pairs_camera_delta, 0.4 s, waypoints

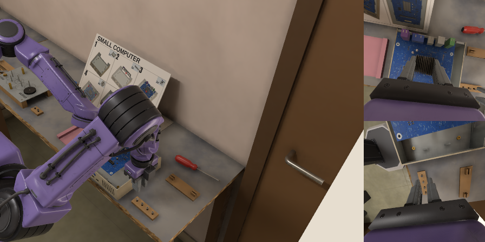R -134 202 1100, -14 71 69, 67 -45 59, 18. L -232 73 1209, 25 42 87, 75 48 -45, 43. Base. Camera 974, 8 -75 -66

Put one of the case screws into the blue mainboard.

R: position x=+1 y=+38 z=+15 rotation rx=-3.0 ry=+1.8 rz=-2.7 | L: position x=+14 y=+35 z=+22 rotation rx=+0.0 ry=+0.3 rz=-0.1 grip=-10 | base forward=+0 left=+0 turn_left=+0.0
